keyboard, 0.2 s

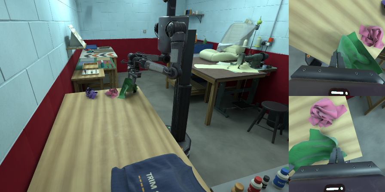R -158 513 1542, -18 98 -6, -2 6 100, 2. L -100 511 1364, -19 98 -5, -69 -10 72, 2. Base. Camera 1463, 0 42 91, 100 0 0

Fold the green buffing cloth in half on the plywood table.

R> a3 r24 s28 k2 e4 j3 x2 L> a4 r23 s31 k1 q2 j3 x2
